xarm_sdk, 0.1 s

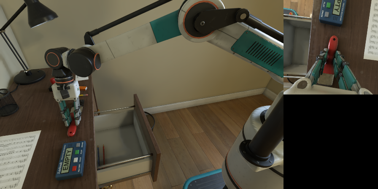R 338 761 831, -26 3 -96, 13 99 0, 27. Camera -189 615 1317, 77 -22 -60, -27 -96 2
arm.set_servo_cartesian([337.9, 760.8, 830.7, -180.0, -15.3, 172.8])
arm.set_gripper_position(191)

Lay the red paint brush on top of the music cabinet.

arm.set_servo_cartesian([337.6, 760.8, 826.0, -179.9, -15.0, 172.8])
arm.set_gripper_position(2)
